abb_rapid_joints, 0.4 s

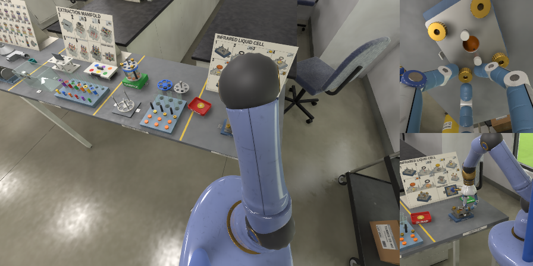R joints -45 33 -48 117 34 46 41, 460 40 65, -1 0 -100, 43 -90 0, 25, tips 0 -21 147, 18 10 147, -18 10 147. Torso joints 528. Base. Camera 8 164 702, 52 10 -85, 18 -98 0
MoveAbsJ [-44.6,32.7,-47.9,116.6,33.9,45.8,40.9], vmax, fine, tool0;
g_MoveTo 25.0;
Set_thumb [0.0,-20.6,146.7];
Set_index [17.9,10.2,147.0];
Set_middle [-17.7,10.1,146.6];
Set_torso [528.0];
Set_base [0.0,0.0,0.0];

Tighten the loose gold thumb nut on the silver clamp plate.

MoveAbsJ [-44.6,32.7,-47.9,116.7,34.0,45.7,40.9], vmax, fine, tool0;
g_MoveTo 13.9;
Set_thumb [0.0,-15.3,146.7];
Set_index [11.6,6.4,147.1];
Set_middle [-13.6,8.0,146.6];
Set_base [0.2,0.1,0.0];
